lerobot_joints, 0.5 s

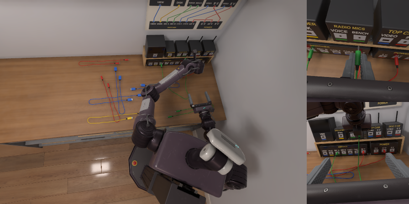R joints -12 18 -26 128 -5 -23 12, 490 0 189, 83 56 -9, 56 -83 0, 110. L joints 56 14 -42 69 -38 -83 98, 730 154 160, 61 36 -71, 50 -86 0, 10. Torso joints 642. Base. Camera -37 233 1149, 34 2 -94, 39 -91 12
{"right_j1.pos": -12.4, "right_j2.pos": 18.2, "right_j3.pos": -26.3, "right_j4.pos": 128.0, "right_j5.pos": -5.1, "right_j6.pos": -22.5, "right_j7.pos": 11.8, "right_grip.pos": 100, "left_j1.pos": 56.5, "left_j2.pos": 14.0, "left_j3.pos": -42.4, "left_j4.pos": 69.0, "left_j5.pos": -38.0, "left_j6.pos": -83.2, "left_j7.pos": 97.6, "left_grip.pos": 9, "t1.pos": 641.6, "forward.pos": 0.0, "left.pos": 0.0, "turn_left.pos": 0.0}

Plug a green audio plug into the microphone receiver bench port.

{"right_j1.pos": -12.4, "right_j2.pos": 18.3, "right_j3.pos": -26.3, "right_j4.pos": 128.0, "right_j5.pos": -5.1, "right_j6.pos": -22.5, "right_j7.pos": 11.8, "right_grip.pos": 100, "left_j1.pos": 57.7, "left_j2.pos": 14.2, "left_j3.pos": -43.3, "left_j4.pos": 66.8, "left_j5.pos": -37.2, "left_j6.pos": -81.1, "left_j7.pos": 96.8, "left_grip.pos": 0, "t1.pos": 641.6, "forward.pos": 0.2, "left.pos": 0.1, "turn_left.pos": 0.0}
